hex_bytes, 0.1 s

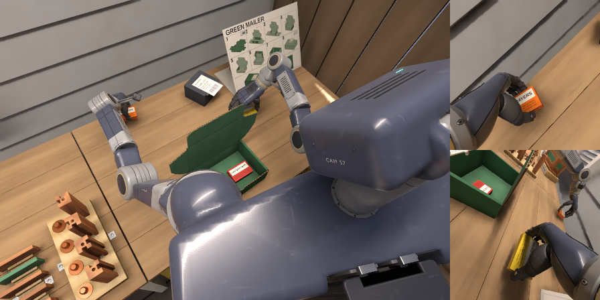R 144 820 665, 0 100 0, -89 0 -45, 92, tips 15 -6 124, 21 102 125, 4 100 126, -13 100 122, -28 98 105. L -341 856 667, 12 99 7, 30 3 -95, 50, tips 16 -16 125, 21 -81 126, 4 -81 125, -12 -80 122, -27 -78 109. Base. Camera 896, 6 86 51, 100 -7 0

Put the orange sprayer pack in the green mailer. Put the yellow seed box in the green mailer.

80380574080080080031A80080080080080080080080080080080080080080080082A7F86F8800800800A1B7F47FA7FB8008008008008008007FE815802800800800800800800
